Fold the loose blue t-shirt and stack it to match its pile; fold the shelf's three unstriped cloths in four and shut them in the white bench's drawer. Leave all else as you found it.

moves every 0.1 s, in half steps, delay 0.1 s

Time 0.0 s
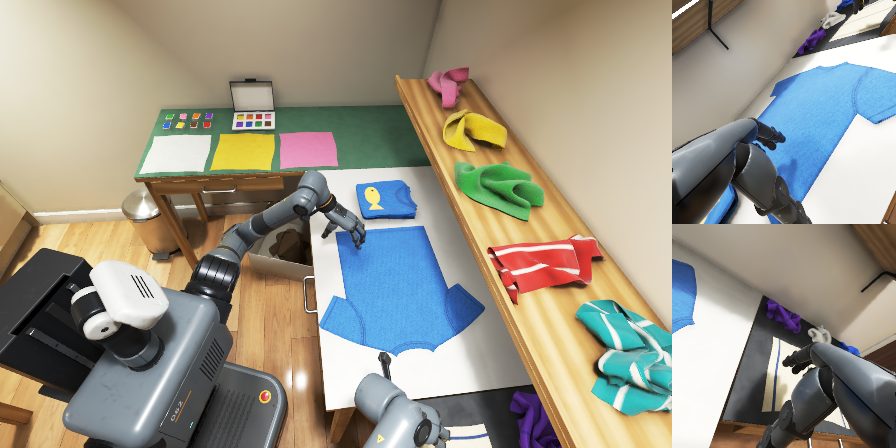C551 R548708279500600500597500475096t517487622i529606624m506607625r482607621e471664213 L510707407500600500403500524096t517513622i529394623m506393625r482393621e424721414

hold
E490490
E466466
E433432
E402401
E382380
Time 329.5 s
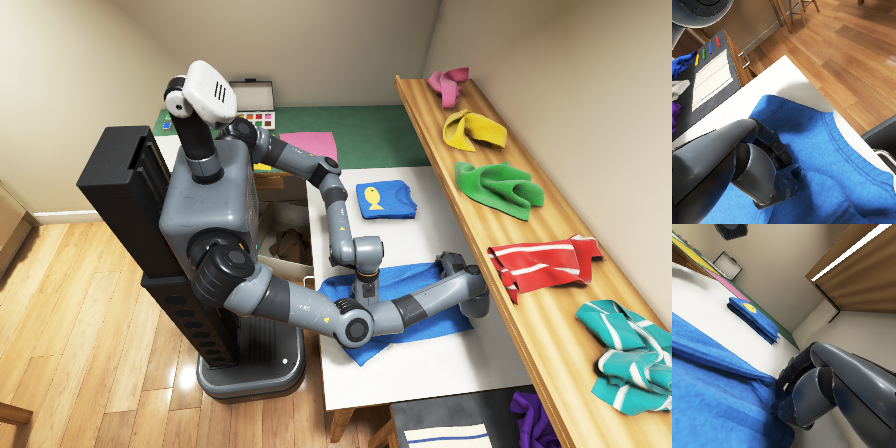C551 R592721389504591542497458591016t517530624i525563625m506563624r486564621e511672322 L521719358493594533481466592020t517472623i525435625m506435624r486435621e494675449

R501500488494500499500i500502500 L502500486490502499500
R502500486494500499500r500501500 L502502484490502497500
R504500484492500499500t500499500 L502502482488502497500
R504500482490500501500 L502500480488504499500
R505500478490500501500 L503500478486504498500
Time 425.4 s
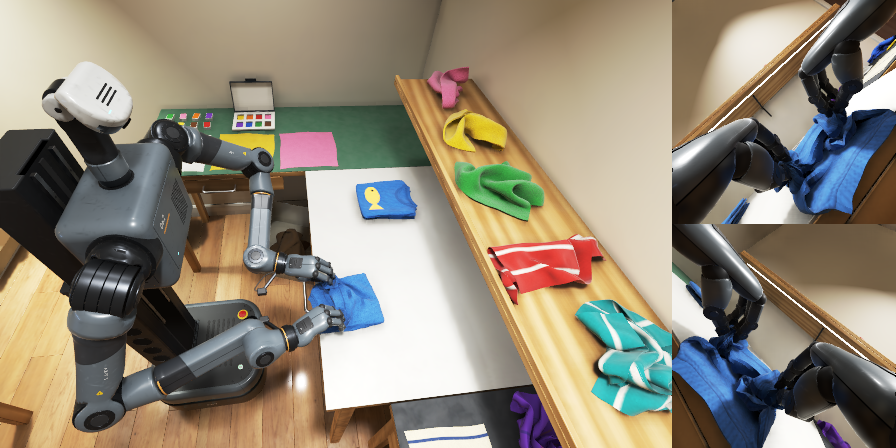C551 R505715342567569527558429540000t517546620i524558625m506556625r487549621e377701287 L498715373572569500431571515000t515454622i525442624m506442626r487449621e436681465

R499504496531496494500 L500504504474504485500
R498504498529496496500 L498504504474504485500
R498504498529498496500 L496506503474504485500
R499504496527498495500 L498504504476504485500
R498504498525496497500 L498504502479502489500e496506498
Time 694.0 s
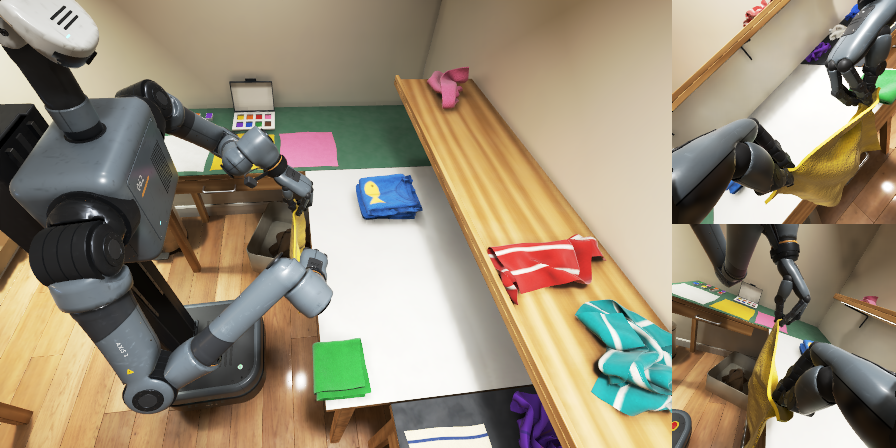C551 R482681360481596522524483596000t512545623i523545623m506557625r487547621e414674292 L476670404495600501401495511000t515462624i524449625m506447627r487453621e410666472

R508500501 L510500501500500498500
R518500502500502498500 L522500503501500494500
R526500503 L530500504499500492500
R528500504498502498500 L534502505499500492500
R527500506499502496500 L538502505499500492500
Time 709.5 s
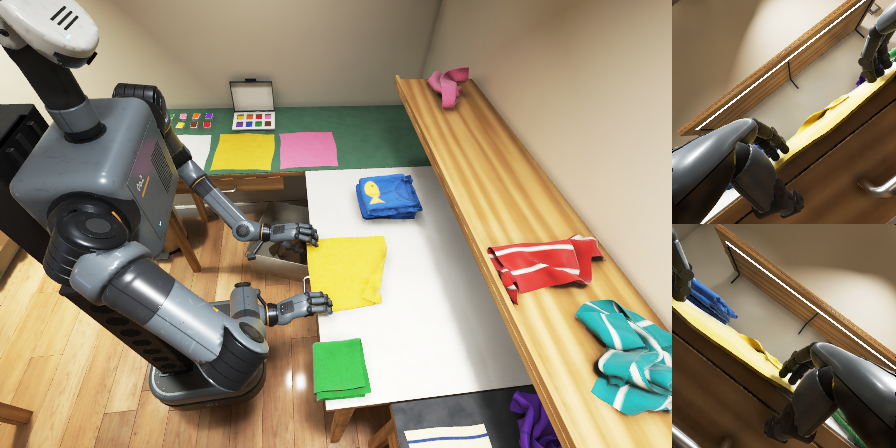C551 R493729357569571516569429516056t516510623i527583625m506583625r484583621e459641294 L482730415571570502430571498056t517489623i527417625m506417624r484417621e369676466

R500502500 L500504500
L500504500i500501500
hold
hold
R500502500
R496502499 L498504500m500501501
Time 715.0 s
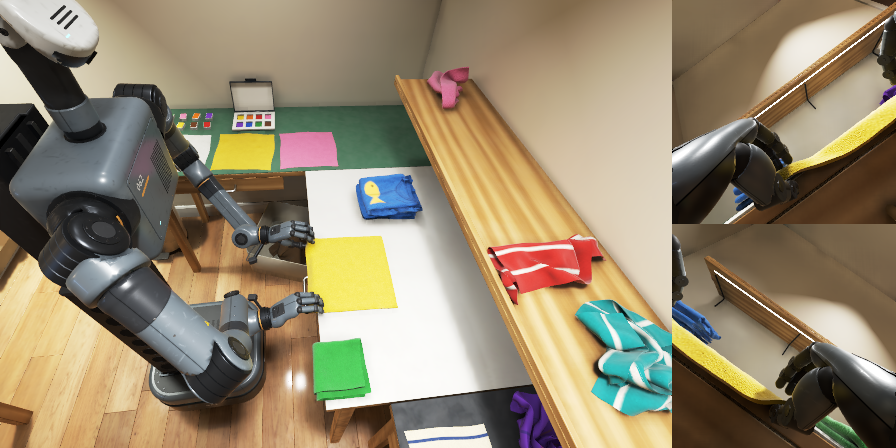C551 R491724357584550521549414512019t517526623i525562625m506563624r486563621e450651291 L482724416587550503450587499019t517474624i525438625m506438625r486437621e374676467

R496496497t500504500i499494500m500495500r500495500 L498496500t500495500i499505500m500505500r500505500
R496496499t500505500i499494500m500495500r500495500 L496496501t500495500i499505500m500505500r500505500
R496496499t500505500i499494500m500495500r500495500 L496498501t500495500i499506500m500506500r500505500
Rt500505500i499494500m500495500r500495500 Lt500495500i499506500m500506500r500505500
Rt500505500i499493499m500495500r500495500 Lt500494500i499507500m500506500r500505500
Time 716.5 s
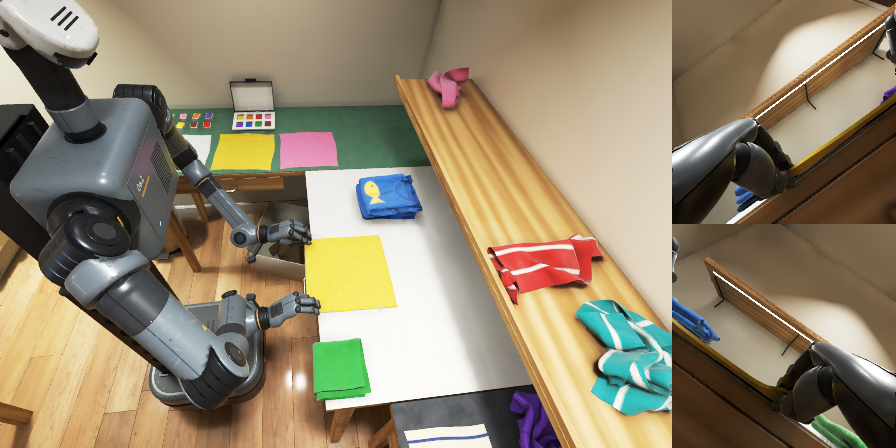C551 R490724357584550521549414512000t517536624i524551625m506553626r487548621e449651290 L482723416587550503450587499000t514464624i524452624m506450625r487452621e373676468

hold
Lt508459479
hold
hold
hold
Lt509459479
hold
Lm500515492
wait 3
R500500502e478510485
Re450522465
Re435528459
Re430530462
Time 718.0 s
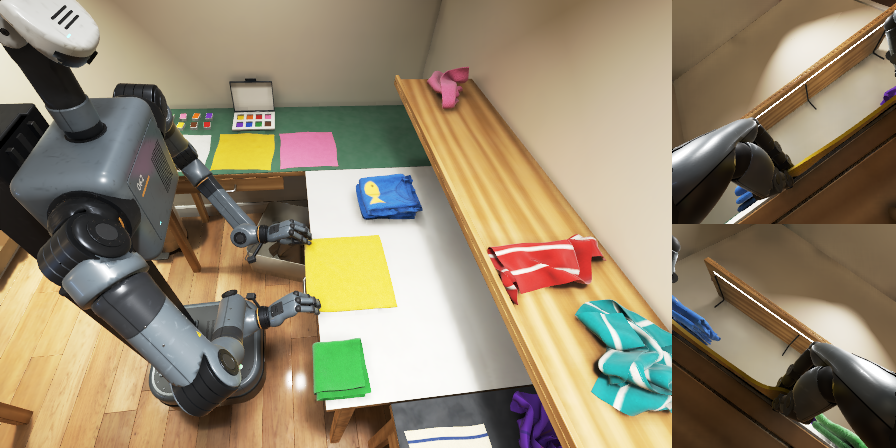C551 R490724357584550521549414512000t517536624i524551625m506553626r487548621e441655284 L482723416587550503450587499000t513464624i524452624m506449626r487452621e373675468

R500498498e428530468
R500498498500500498500e425530474
Re424528482
Re423528490
R500500498e420528495
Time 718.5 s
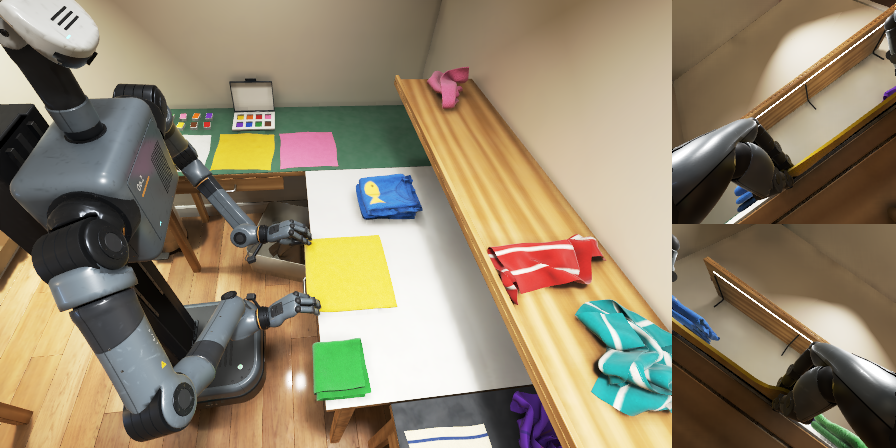C551 R490723357584550521549413512000t517536624i524551625m506553626r487548621e420663277 L482723416587550503450587499000t513464624i524452624m506449626r487452621e373675468

Re419528501
Re418528509
R500498498e419528517
Re420526523
R498500498e421526532
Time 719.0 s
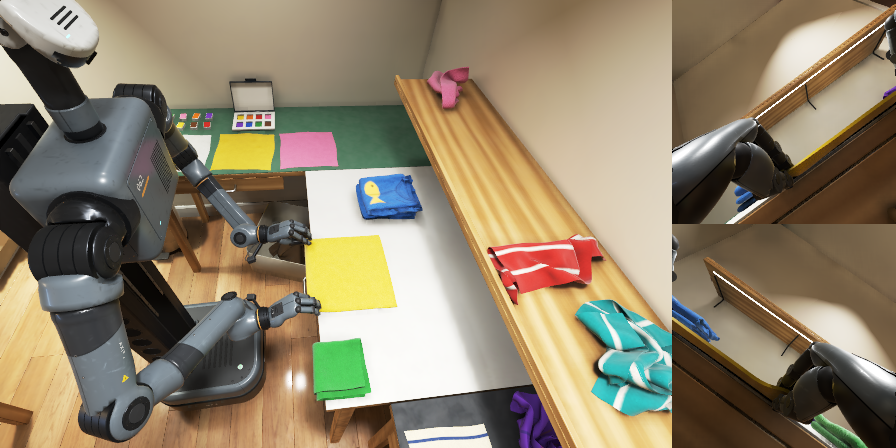C551 R490723357584550521549413512000t517536624i524551625m506553626r487548621e398670280 L482723416587550503450587499000t513464624i524452624m506449626r487452621e373676468

Re424524540
R500500498e427520549
R500500498498502500500e432518553
Re440516558
R500500498500500500500e448512558 L500498500
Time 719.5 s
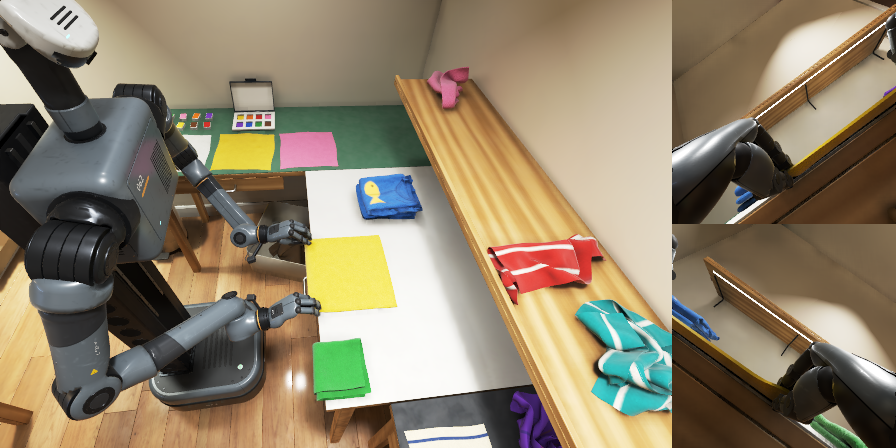C551 R490723357584550520549413512000t517536624i524551625m506553626r487548621e378676294 L482723416587550503450587499000t513464624i524452624m506449626r487452621e373676468

R500494498500496502500e465504532 L502492500499500504500
R502488498497494506500 L502484500501502508500
R504482499497492508500 L504478501501502510500
R504478499497488508500 L506474503501502510500
R504478499497488510500 L508472501500502512500
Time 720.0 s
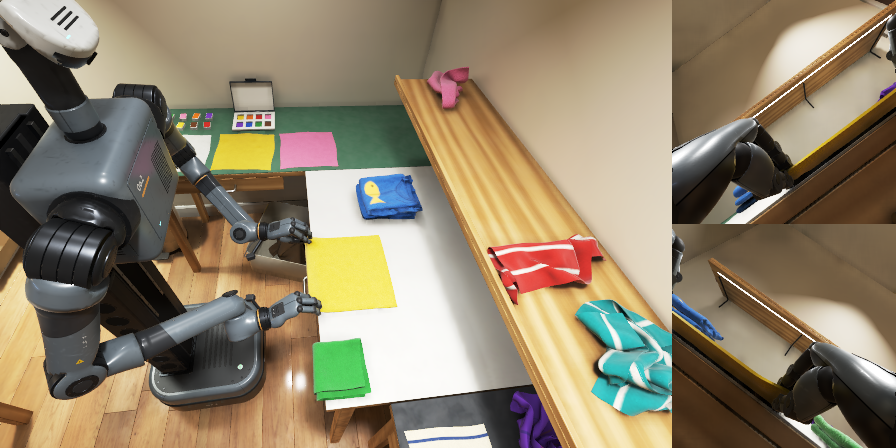C551 R490721357580554524552416516000t517536624i524550625m506553626r487548621e372675296 L482720416583555502445583499000t513464624i524452624m506449626r487452621e370674470

R506476499497488510500 L508472501500502512500
R508474499496486512500 L510470501500502514500
R510476499494486511500 L512470502500502514500
R512474500494484511500 L514470502500502514500
R512472500494484513500 L516470500500500516500
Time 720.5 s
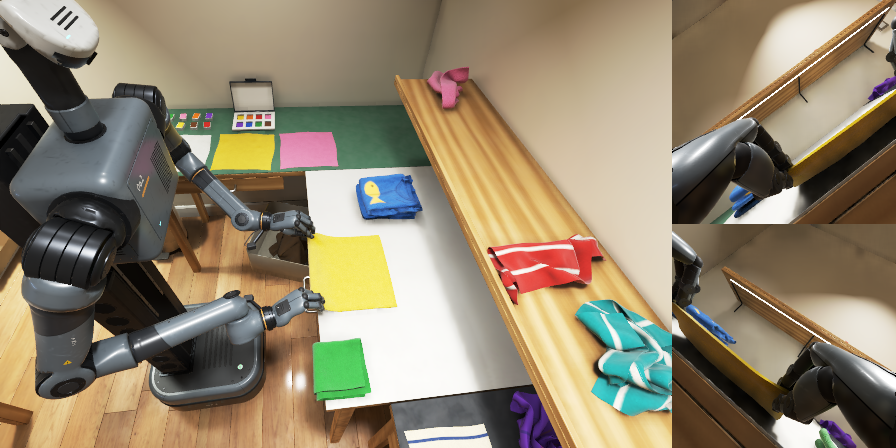C551 R492715357571563531557423527000t517535624i524550625m506553626r487548621e368675300 L485712417575566500434575501000t513464624i524452624m506449626r487452621e366673470

R514472498494484513500 L518468500500500516500
R516472498492484513500 L524466503500500516500
R520470501492484513500e521514527 L528466504502500516500
R524470499490484515500e536512499 L532468504502500518500
R528472500490482515500e549512478 L534472505502498518500e538504503
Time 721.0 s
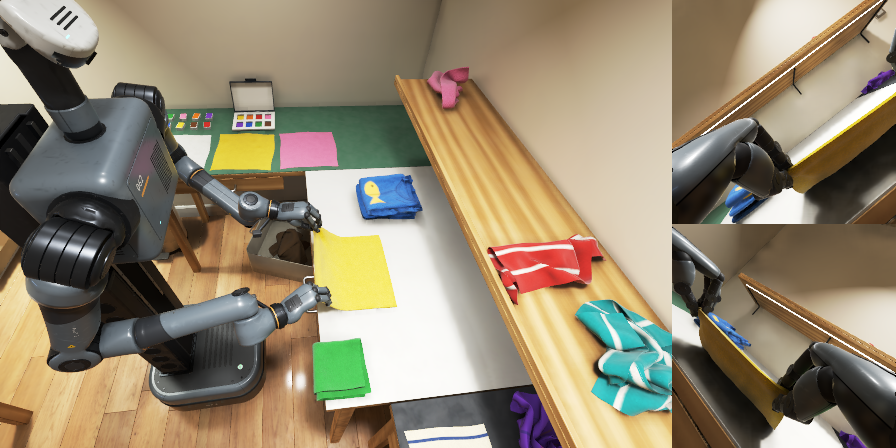C551 R496707358557574537561433542000t517535624i524550625m506553626r487548621e371678309 L491704417564577499423564501000t513463624i524452624m506449626r487452621e367676465

R530474500490482515500e558512476 L534478505502498518500
R532476502490484515500e563512478 L536480505501500520500
R536476503488486515500 L536484505501500520500
R540478503486490516500 L537486507501500520500
R546480504483496520500 L539486507501500520500
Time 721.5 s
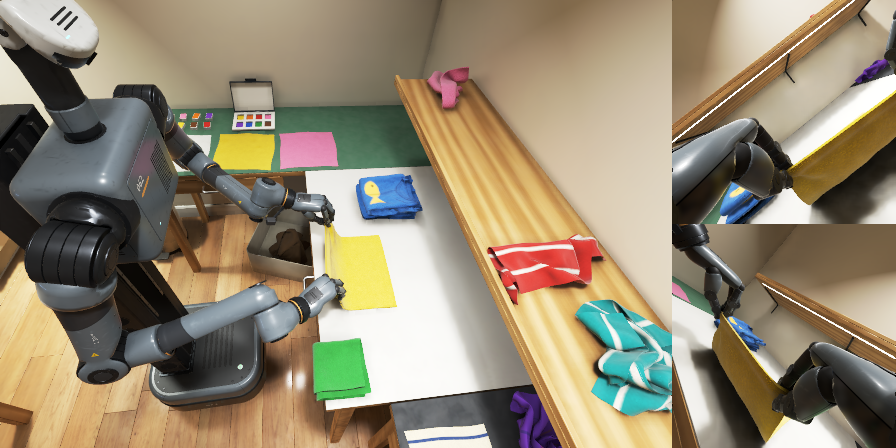C551 R505701359540585535562447557000t517535624i524550625m506552625r487548621e388682305 L500698418548587499413548500000t513463624i524452624m506449626r487452621e383675470

R550484507483500520500 L541488508503498521500
R552486507483500518500 L543490508503498521500
R550490507483502518500 L543492508501498520500
R548494506483504520500 L541496510501498520500
R546498506485508518500 L539500509501500520500
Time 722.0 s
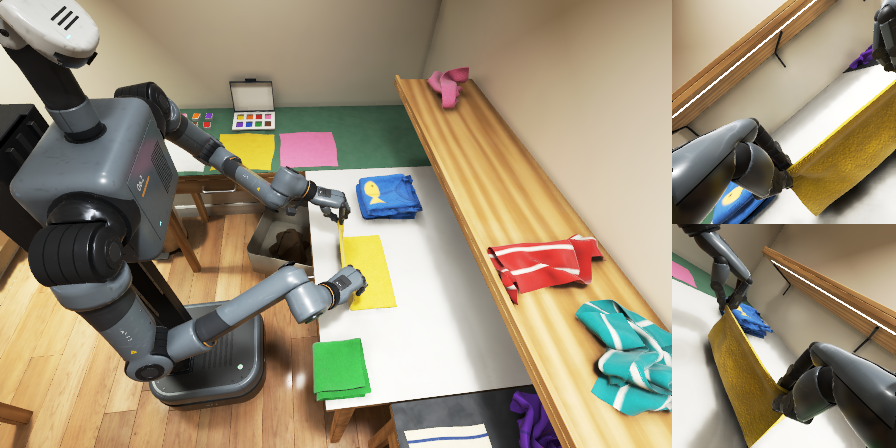C551 R517698360523595521571469564000t517536624i524550625m506552625r487548621e411681308 L511696419531595500405531501000t513463624i524452624m506449626r487452621e401671470

R542502506486512516500 L539504509501500520500
R540508505486512516500 L539506509502498518500
R538512505488512516500 L539508509502498518500
R536512505488512515500 L537510509502498518500e552476491
R534514505488512515500 L535510509502498518500
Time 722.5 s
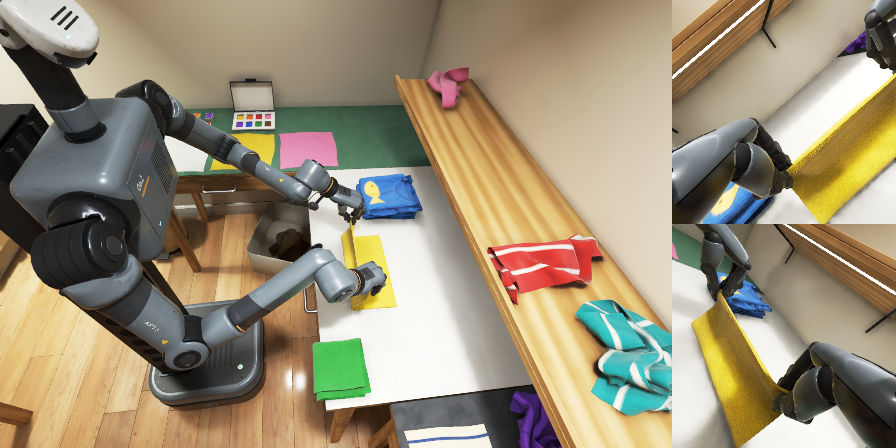C551 R528699361508599507581489558000t517536624i524550625m506552625r487548621e426678314 L521698420512599499401512501000t513463624i524452624m506449626r487452621e415666468

R530514504490514515500 L535512509502498516500
R528514504490514513500 L533514509502498516500
R526516503492514511500e538480501 L529514510502498516500
R524518503494514511500e536478499 L527516510502498514500
R522518501494512511500 L525518507500500512500
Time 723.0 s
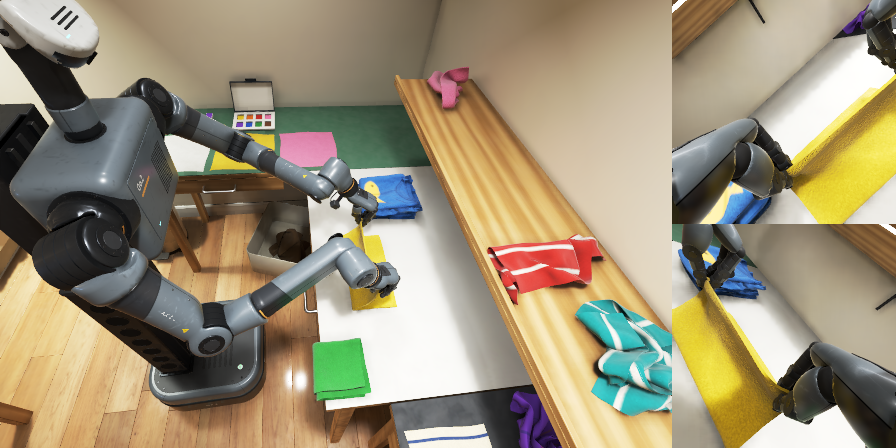C551 R535703362496600498588505547000t516536624i524550625m506552625r487548621e437672318 L529701421496600500400496501000t513463624i524452624m506449626r487452621e427661463

R520518503494512511500 L525518507500498512500
R518518502495510509500 L523518509502498512500
R516518502495510509500 L519518509502498512500
R514516502495510507500 L517518506501498510500
R512514500495508505500e520486503 L515516508501498508500
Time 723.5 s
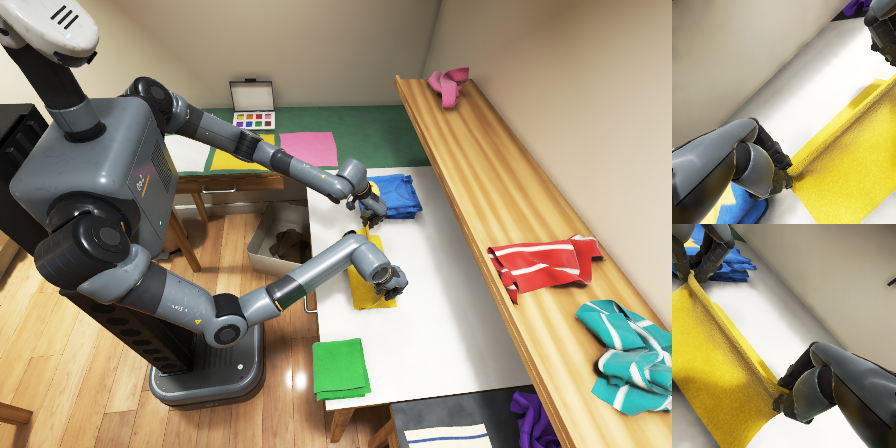C551 R540708363485599494592516536000t516536624i524549625m506552625r487548621e444668323 L534706421484599500401484501000t513463624i524452624m506449626r487452621e435656457

R506510499497504504500e515490496 L509510507
Rm500486493 L503504505502500502500
hold
hold
hold
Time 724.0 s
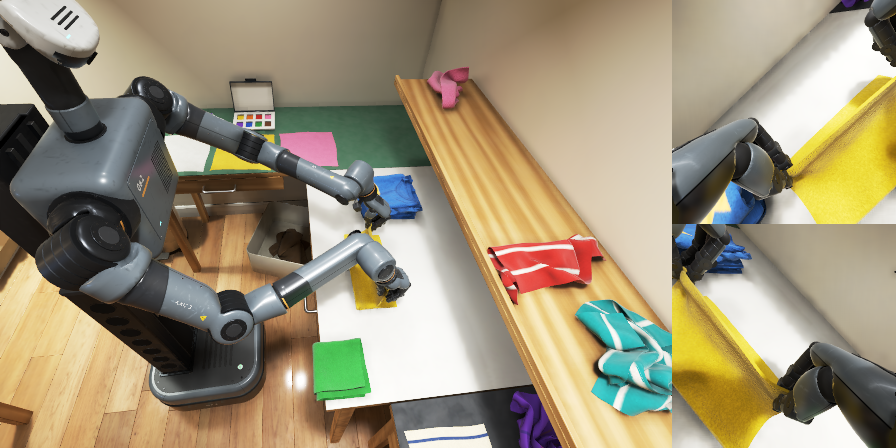C551 R541709363482598493592519533000t516536624i524549625m506552625r487548621e445667322 L535708421480598500402480502000t513463624i524452624m506449626r487452621e437655455

hold
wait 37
R502502500500502502500 L503506508502498502500
R504506501499502504500 L505512509501498504500
R506510501497502506500 L509516507503498505500
R506514503497504508500 L509518507503496506500
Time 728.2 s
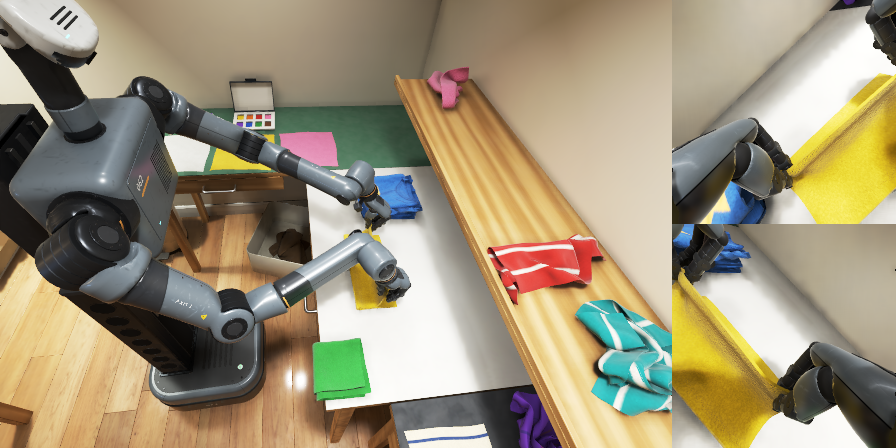C551 R541710363480598493592521532000t516536624i524549625m506552625r487548621e447665324 L536709422478598500402478501000t513463624i524452624m506449626r487452621e438654453

R506516503499504508500 L509518507501496508500
R506518501499504508500e520482505 L509520507501498508500
R508518501497506508500e522480501 L509520505503500506500
R508518499497506508500e520480505 L507520505503500506500
R506520499499506508500e517484510 L505520505501498506500
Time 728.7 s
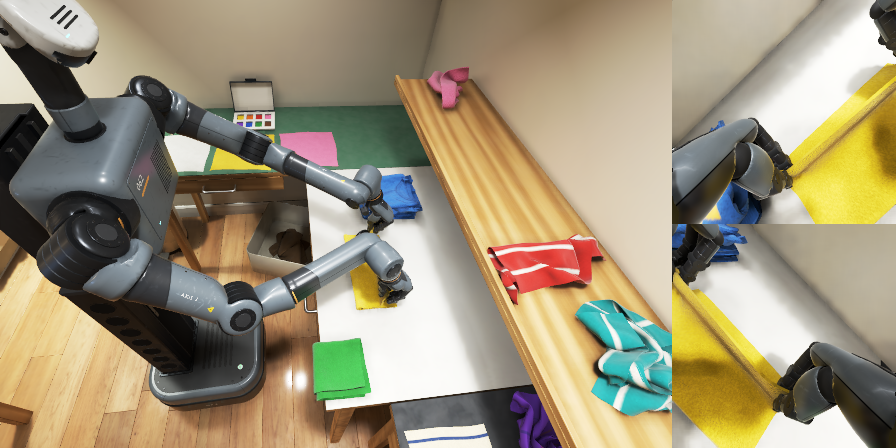C551 R543714364473596492592529527000t516536624i524549624m506552625r487548621e452661326 L538715422471596501404471500000t513463624i524452624m506449626r487452621e443650447

R504518501499504506500 L505518505501498506500
R504518501497504506500 L503516505501500506500
R504514499497504504500 L501510504
R500508498500502502500 L501506504
hold
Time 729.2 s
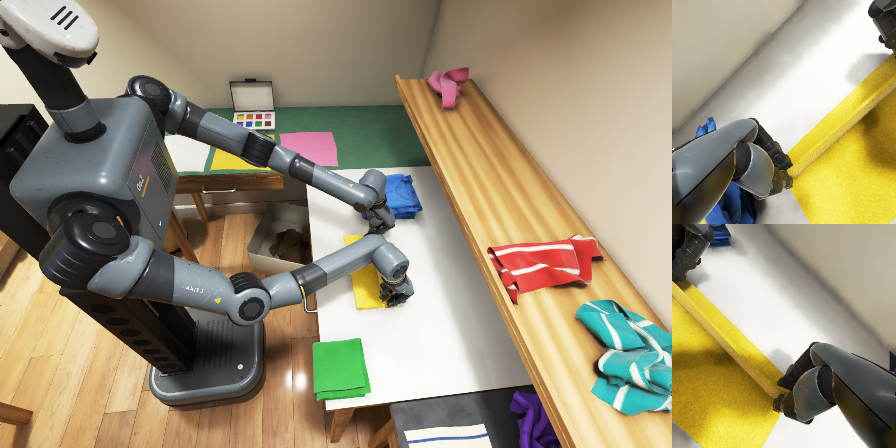C551 R544719363467594492591534522000t516536624i524549624m506552625r487548621e455658329 L539719423466594501406466500000t513463624i524452624m506449626r487452621e446648442

L499500504
hold
hold
hold
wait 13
R502500498501500494500t505536482i498480490m500489494r500502500 L503500505501498494500t509464482i499519490m500512493r500498500
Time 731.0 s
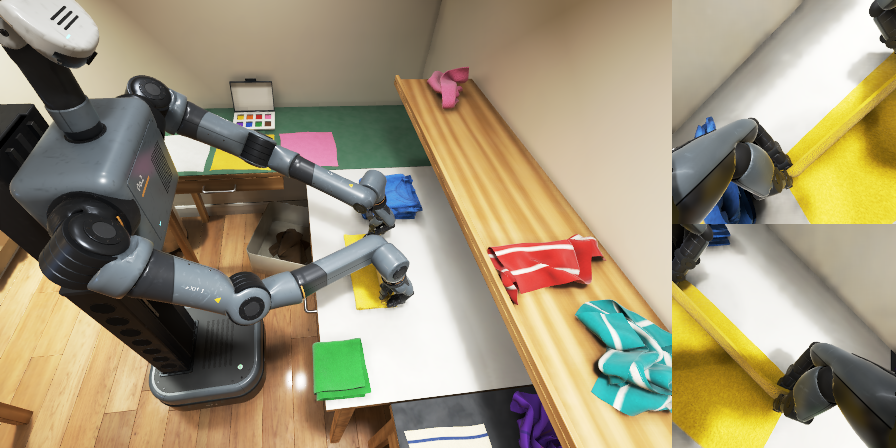C551 R544719364467594492591534522000t516536624i524549624m506552625r487548621e455658329 L539719423467594501406467500000t513463624i524452624m506449626r487452621e446648442

R504500499502500488500t503516493i500498498m500503498r499509501 L505500505500498488500t506484493i500501498m500497498r499491501
R504500499504500484500t501490500i502521502m500518500r498527502 L503500506500500486500t504511500i502477503m500479501r498474501
R504500499504498484500t501477500i503529500m500522500r497529501 L503500506500500486500t504525500i503473501m500474500r497471501
R505500497502498484500t500472500i503528499m500519499r498519499 L505500507500500484500t504528501i502475500m500479499r498480500
R504498501504500484500t500482500m500514500r499509498 L506498503500500484500t501518500i502483498m500486498r499490499
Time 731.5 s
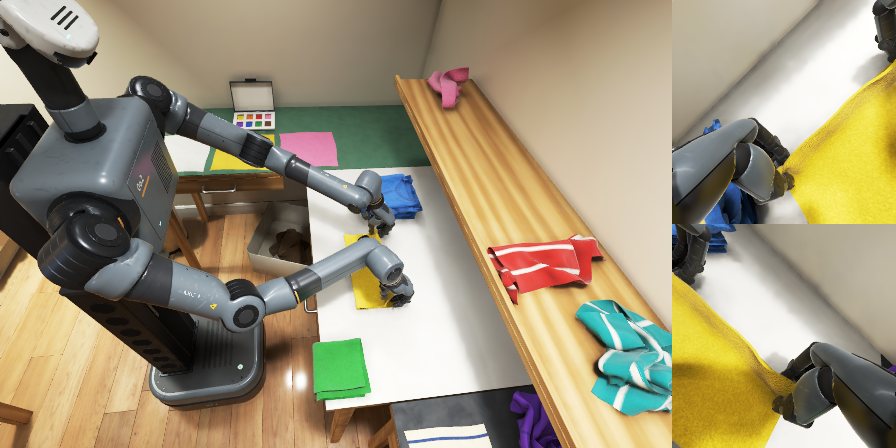C551 R546719363478597494595523523030t517524624i526571626m506570625r485574623e450663325 L541719424477597501403477499030t517476624i526431626m506428626r485427622e441653447

R504498503504500486500t500494500i501505500r500504499 L504498501500500484500t500506500i501492499m500494499r500496499
R506498503504500486500m500504500 L506498501500500484500t499500500i500497500m500498500
R506498501504500484500t500501500r500502500 L506498501500500486500
R506498501504500484500 L506498499500500486500t500499500
R508496501504500484500 L508496499500500484500
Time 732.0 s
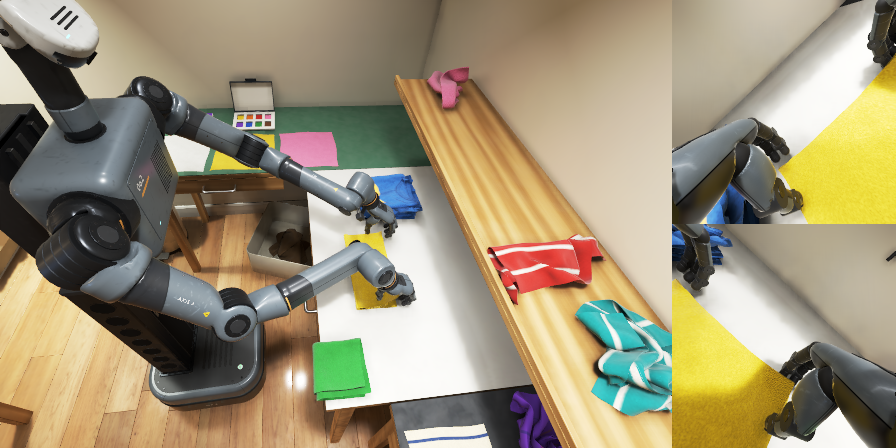C551 R548718364492600498597508524050t517513624i527580625m506580624r484580621e446667322 L543718424492600501400492499051t516487624i527420625m506420625r484420621e437657451

R508496501502500486500 L506496499500500484500
R506496501502500486500 L506496501498500486500
R504494501504500486500 L504494499498500486500
R504490501504500488500 L504490499500500488500
R504484501503500490500 L502484498499500490500
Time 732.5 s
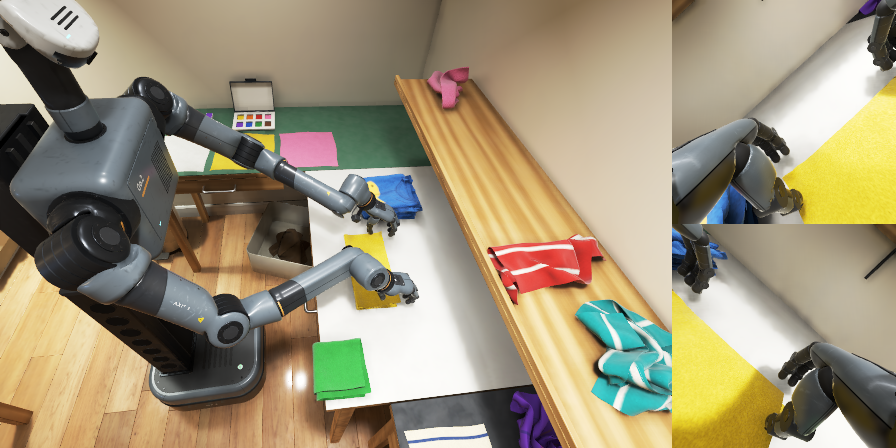C551 R550717364505600501597495524050t517513624i527580625m506580624r484580621e442669320 L545717424506600501400506499050t517487624i527420625m506420625r484420621e433660453

R502478500501500492500 L502478500501500492500e496498516
R502468500501500492500 L502470500501500494500
R502462500501500494500 L502462500499500494500
R500462500501500494500 L502462500499500494500
R500474500 L500474500
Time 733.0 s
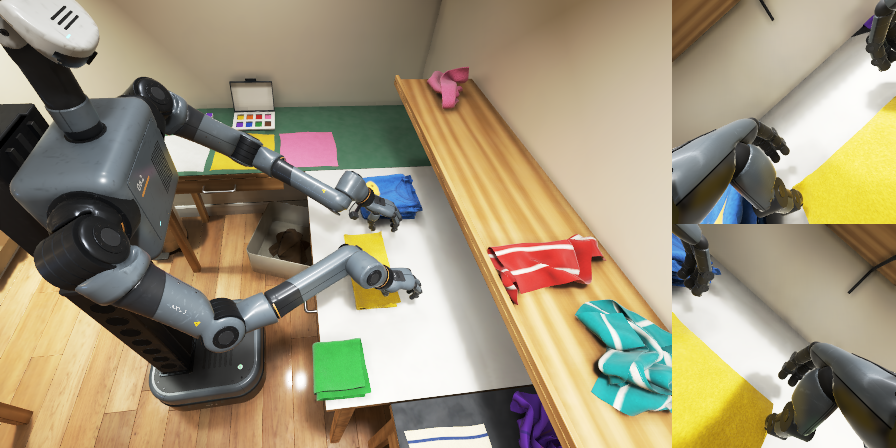C551 R551709365512599502596487524050t517513624i527580625m506580624r484580621e441670319 L546709424514599501401514499050t517487624i527420625m506420625r484420621e432660457

R500492500
hold
hold
hold
R491500505502504502500 L493500491502508500500
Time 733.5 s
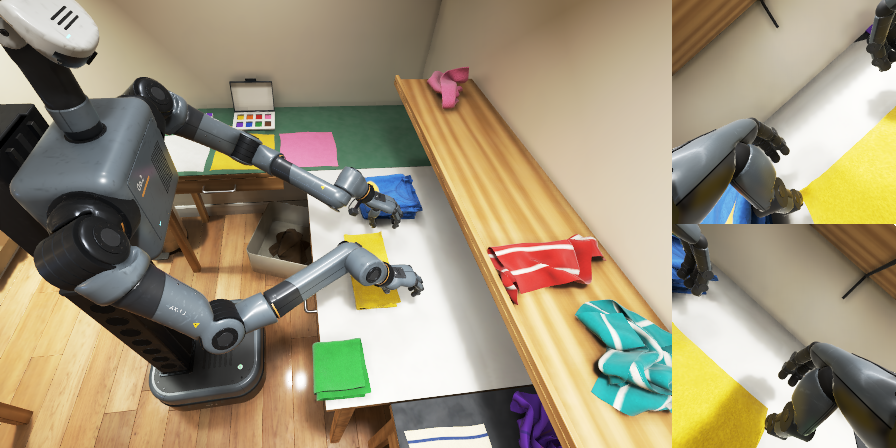C551 R551707365514599503596486524050t517513624i527580625m506580624r484580621e441670318 L546707424514599501401514499050t517487624i527420625m506420625r484420621e431659458

R485500508502510502500 L484500482502516502500
R481500509499512504500 L479500477501520504500
R478500511499512504500 L479500477501522504500
R476504513499514504500e492506503 L477502475501526504500
R474506513499516506500e494504499 L475504472501528504500
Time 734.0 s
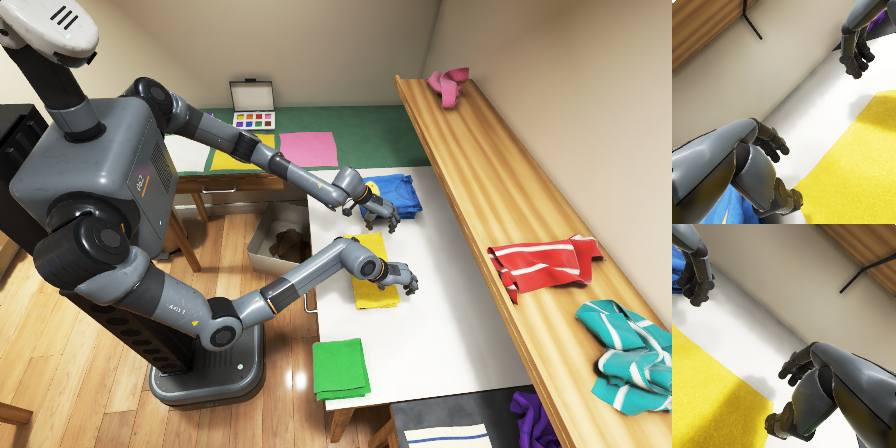C551 R546707367511599502598489514050t517513624i527580625m506580624r484580621e438672321 L542707419512599500402512516050t517487624i527420625m506420625r484420621e430659461

R476506511499516506500e496502497 L477504475501530504500
R478508511501516504500e496502501 L479504475501532506500
R481510509501518504500e500500502 L479506477501532506500
R480510511499518506500e504498501 L481506477501532504500
R485512508499518506500e505498505 L484508482501532506500
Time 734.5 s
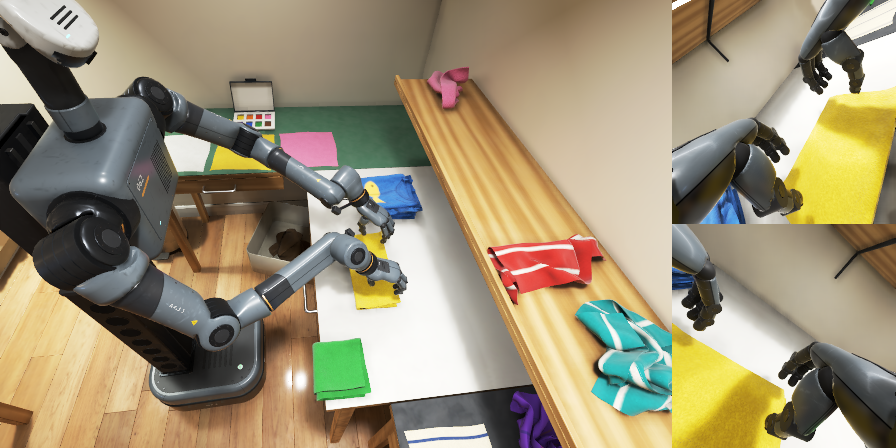C551 R540709370506600501600494498050t517513624i527580625m506580624r484580621e437673320 L536708411508600499411507545050t517487624i527420625m506420625r484420621e431656465

R489514507501518506500e507496505 L488508484501534506500
R491516507501518506500e512492502 L490510486501532504500
R494516503499516506500e511494506 L491512491501530504500
R496518501499512506500 L495514493503530506500
R498518502499508504500 L497516495503528506500
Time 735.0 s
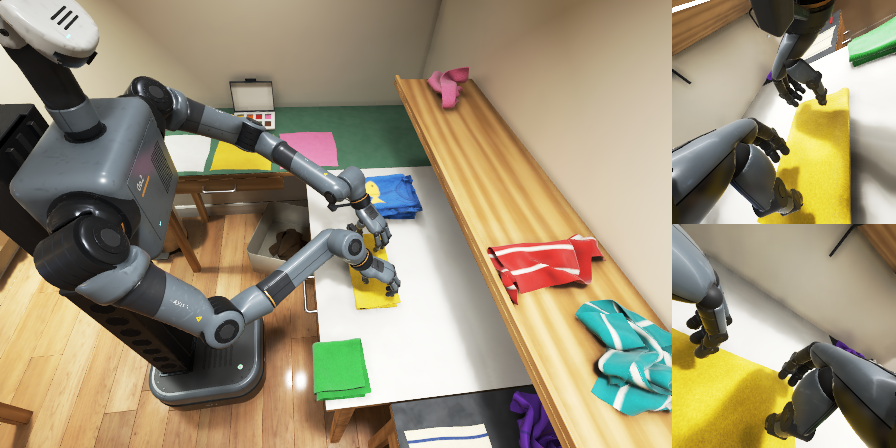C551 R537714371501600500598499481050t517513624i527580625m506580624r484580621e439671322 L532711408503600499428502570050t517487624i527420625m506420625r484420621e436651464

R500524500500504502500 L498520498501520504500
R500528500e503498494 L498526500500512502500
R500528500e506494487 L500534500500506500500
R500524498e505494491 L500536500
R500516500e501498494 L500526500
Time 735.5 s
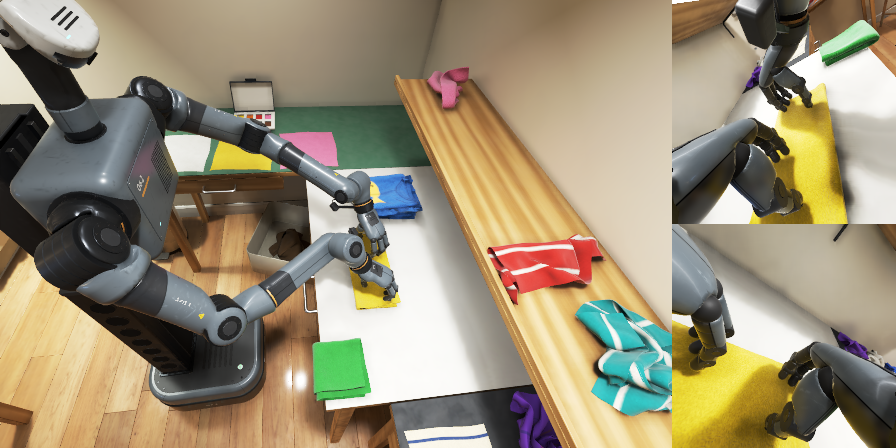C551 R537721371500600500598500479050t517513624i527580625m506580624r484580621e440670322 L532719407500600500439500579050t517487624i527420625m506420625r484420621e439651459

R500504500
hold
hold
hold
R500502500i500500499 L498502502
R498504500500502498500
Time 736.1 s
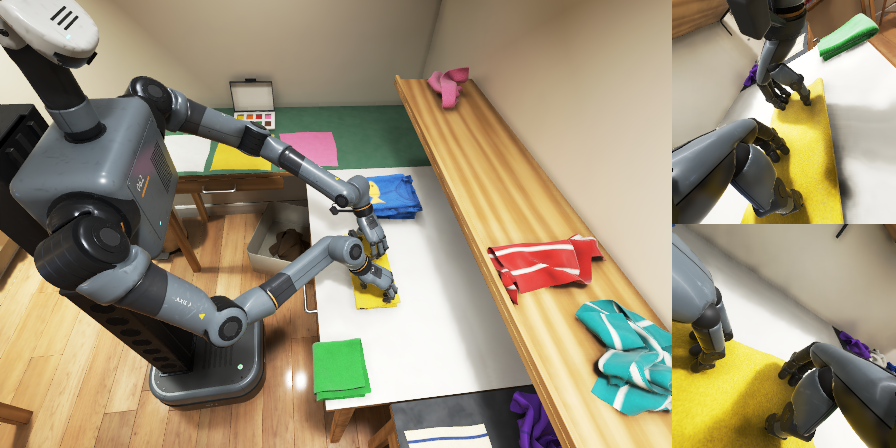C551 R537722371500600500598500479050t517513624i527580625m506580624r484580621e441671321 L532721407500600500439500579050t517487624i527420625m506420625r484420621e438651459

L498502502
R500502500500500500500
L500504500
hold
R500502500i500500501m500500501
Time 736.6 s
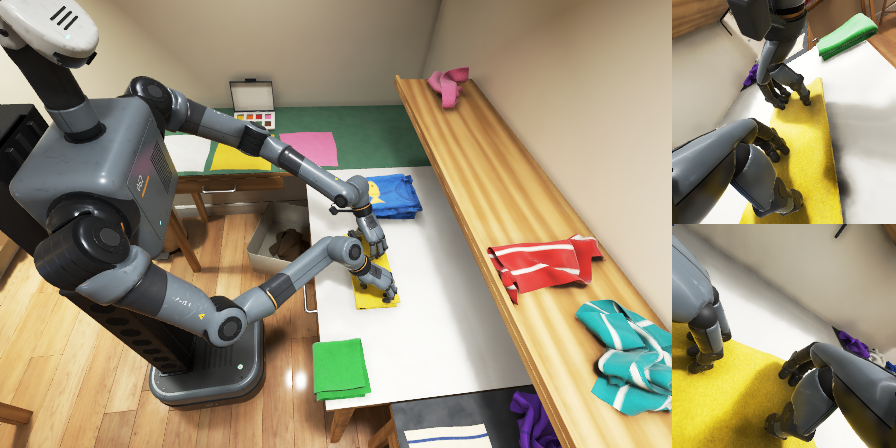C551 R537722371500600500598500478050t517513623i527580624m506580624r484580621e440671321 L532722407500600500439500579050t517487624i527420625m506420625r484420621e438651459

R500504500t499501500
Li500501500
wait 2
R502504500500496500500 L500504500500498502500
R506504501500492500500 L496504499500492502500i500501499m500500499
R510502499500488502500 L492502499500486500500
R512502502500484502500m500501500 L492504499500484500500
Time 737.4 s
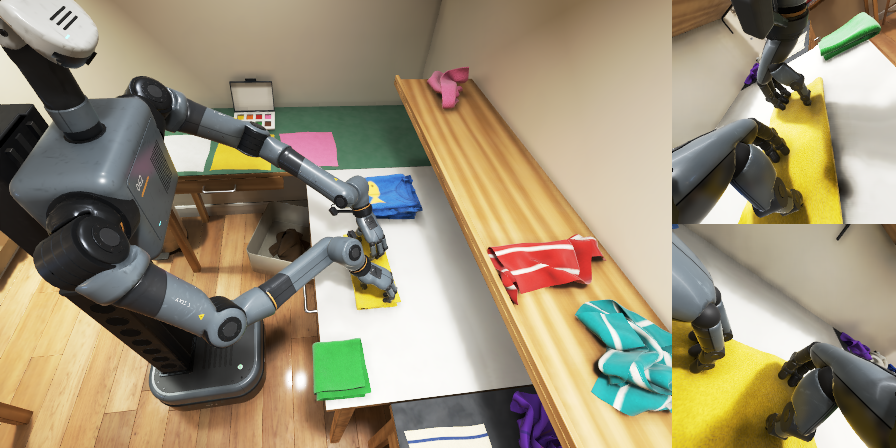C551 R537722372501600500598499482049t516514623i527580625m506579625r484580621e441670321 L531722407500600500436500576050t517487624i527420624m506420624r484420621e437652460

R514504504500482500500t501500501 L492504499500484500500
R514504504500482500500t501500500 L490504499500482500500
R514502504500480500500 L486504496500480500500m500500501
R514502504500478500500m500501500 L487504494500478502500i500500501
R513504506502476500500t500501500i500501499 L487504494500478502500
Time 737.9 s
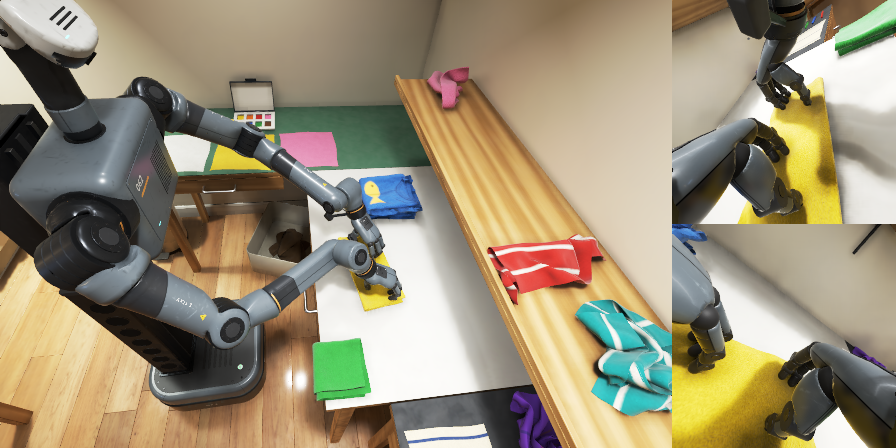C551 R541722372500600500600500500050t517513624i527579625m506580625r484580621e443668319 L528722407500600500423500564050t517487624i527420624m506420624r484420621e432656462

R513504506502476502500 L485504494500478500500
R513502506500476502500 L483504494500476500500t500499500
R511504508500474500500 L483504494500474500500
R511504510500474500500t500501500m500502500 L483506492500474500500
R511502510500474500500 L481504489500474502500t501500500
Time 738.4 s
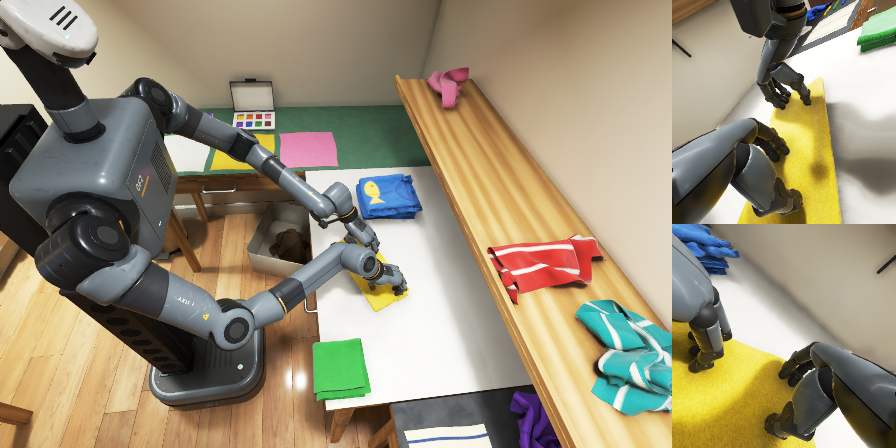C551 R544722374500600500597500523050t517513624i527580624m506580624r484580621e447665318 L524722405500600499411501545050t516486624i527420625m506419625r484420621e426663462

R511502512500472500500i500500501 L479504489500472502500
R508504513500472500500t500502500 L480504487500472500500
R506504515502472500500i500500501 L480504487502472500500t501501500
R504502515502472500500 L480504487502472500500m500501500
R502502516500472500500 L480504487500472500500
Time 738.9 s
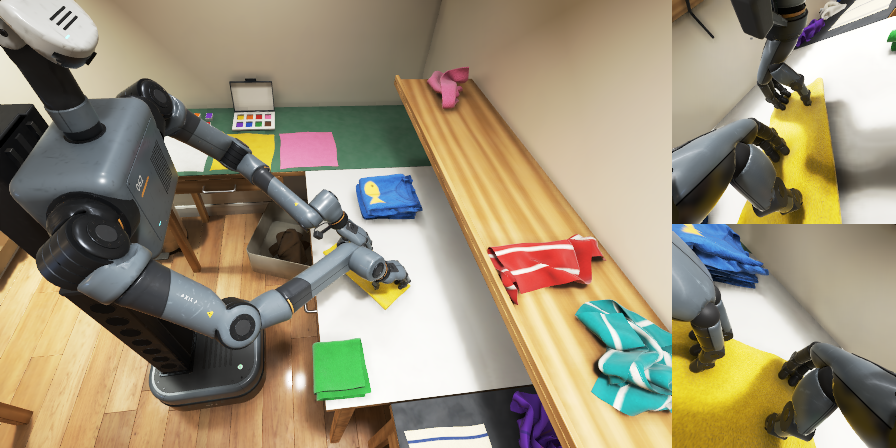C551 R546722378500600500588500548050t517514624i527580625m506581624r484580621e451661317 L519722402500600499402500520050t517486624i527420625m506419625r484420621e420669457

R500504516500472500500t500501500 L478504487500472502500
R496504516500472502500 L478506487500472502500t500501500i500501499
R494502517500472502500 L478504485500472500500
R494504517500472500500m500500501 L478504485502472500500
R494502517500472500500 L478504483502472500500
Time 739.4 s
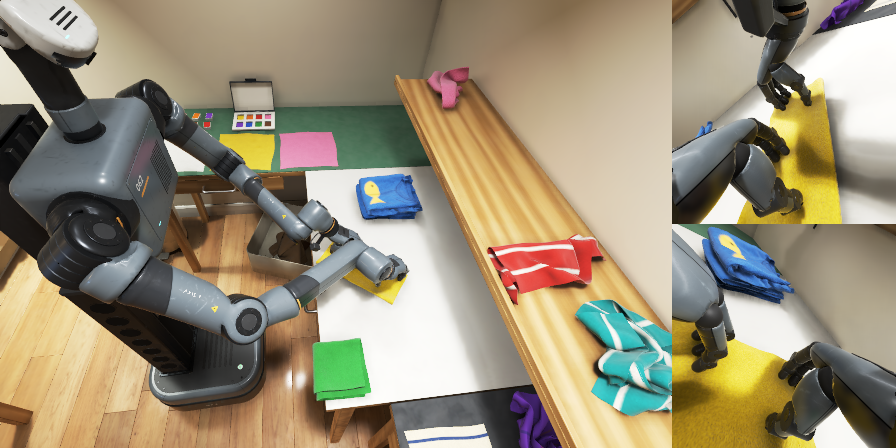C551 R545722382500600499572500569050t517514624i527580625m506581624r484580621e455657318 L513722399500600499400500493049t517486624i527421624m506420625r484420621e415674451

R494502517500474502500 L480504483500472500500
R493504519500474502500i500500499 L480504485500474502500t500501500i500500501
R491504519500474500500 L480504485500474502500
R490502517500474500500 L480504485500476500500
R486502516500476502500 L482504485500476500500m500501500
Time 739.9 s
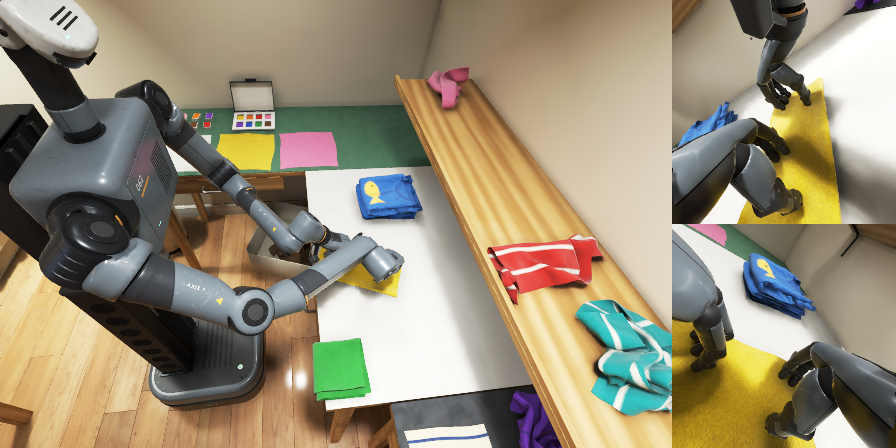C551 R543722387501600499552500585049t517514624i527580624m506580625r484580621e458654322 L508722394500600499405500468050t517486624i527420625m506420625r484420621e412677443

R486502516500478502500t500500499 L482504485500476502500
R486502516500478502500m500500499 L482504485500478502500
R484502514500480502500i500500501 L484504488500480500500
R484502514500482500500 L485504490500482500500
R484502512500482500500 L485504488500482502500
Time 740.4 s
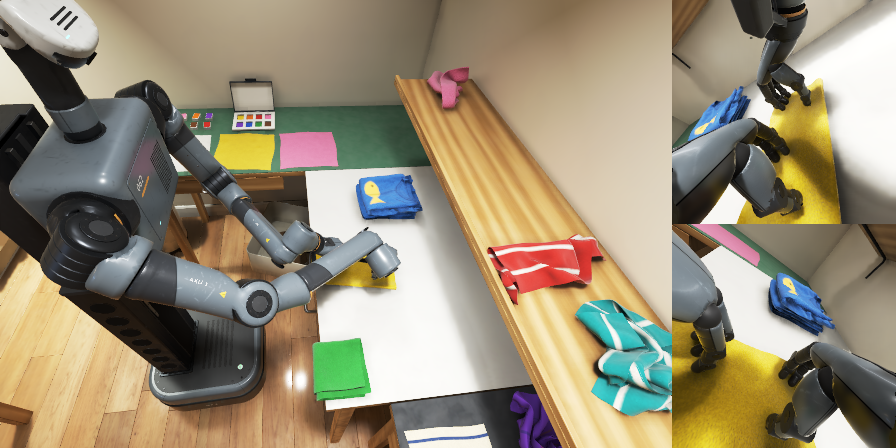C551 R539722391500600499534501594049t516514623i527580625m506580624r484580621e459652324 L503722391501600499414500450050t517486623i527420625m506420625r484420621e411678436

R486502510500484502500t501500501 L487504488502484502500
R486502510500486502500m500501501 L489504490500486500500
R491502509500490500500 L491504493500490500500i500501499
L494504497500494502500
hold
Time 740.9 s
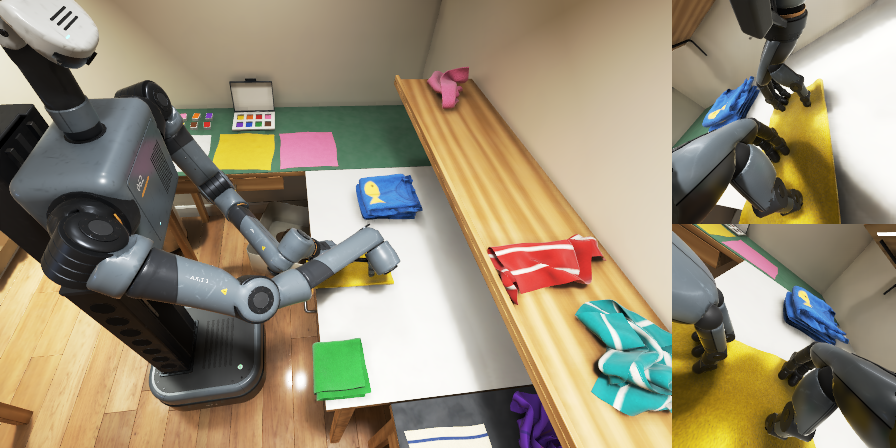C551 R536722393500600500522500598050t517513624i527580625m506580625r484580621e460652326 L500722388501600500420500439050t517486623i527420624m506420625r484420621e411678432

R500504500
hold
hold
Ri500501499e495508509 Li500500501
Re490512517 Lt500502500
R498500498 L500500500
